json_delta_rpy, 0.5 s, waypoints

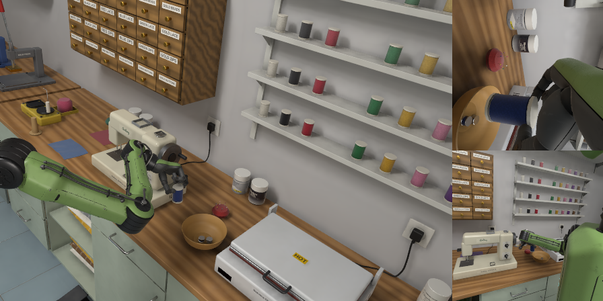R 360 -590 184, -55 -55 -63, 71 -70 0, 21, tips 17 22 106, 17 72 108, 6 45 64, -10 42 57. Camera -728 -587 984, 86 -12 -49, -6 -99 13

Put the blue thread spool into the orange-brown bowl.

{"arm": {"position": {"x": -43.5, "y": -110.8, "z": -67.4}, "rotation": {"roll": 4.6, "pitch": -4.5, "yaw": -27.5}, "grip": 0.06, "thumb": {"thumb_x": 0.0, "thumb_y": 3.0, "thumb_z": -0.9}, "index": {"index_x": 0.6, "index_y": -4.2, "index_z": -1.1}, "middle": {"middle_x": 0.0, "middle_y": -0.5, "middle_z": 0.7}, "ring": {"ring_x": 0.0, "ring_y": -0.4, "ring_z": 0.2}}}
